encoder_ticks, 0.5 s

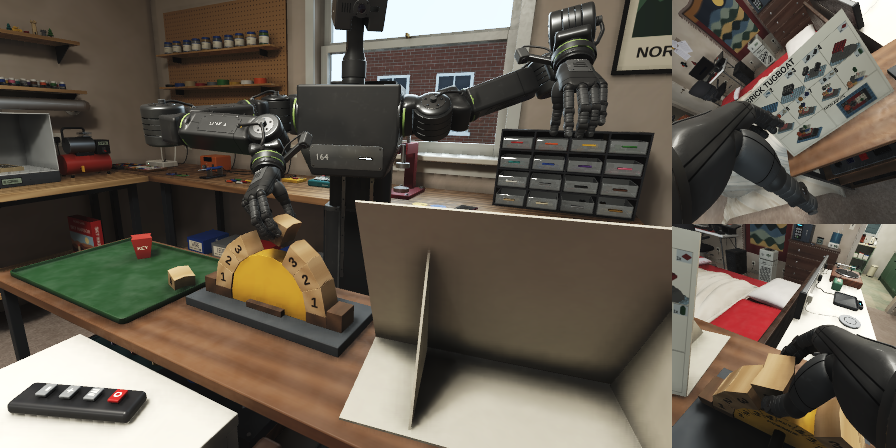R joints 84 38 -92 121 39 -69 117, 512 -19 171, 12 48 -87, 97 -25 0, 40, tips 13 12 104, 20 64 106, 5 64 105, -8 35 48, -18 34 44. L joints 47 118 -30 121 106 -61 17, 376 428 342, 0 0 -100, -100 0 0, 81, tips 13 10 103, 18 -89 104, 3 -90 105, -11 -90 102, -24 -88 86. Torso joints 705. Base. Camera 1098 223 353, -93 -23 -27, -25 97 2
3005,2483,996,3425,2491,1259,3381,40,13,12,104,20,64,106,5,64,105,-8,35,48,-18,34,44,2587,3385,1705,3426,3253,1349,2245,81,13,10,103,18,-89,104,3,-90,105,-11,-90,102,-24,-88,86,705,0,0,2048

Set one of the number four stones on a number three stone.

2986,2473,988,3418,2461,1264,3400,25,13,21,104,20,59,104,5,60,104,-8,35,49,-18,34,44,2587,3385,1705,3426,3254,1348,2244,81,13,10,103,18,-89,104,3,-89,105,-11,-90,102,-24,-88,86,705,0,0,2048
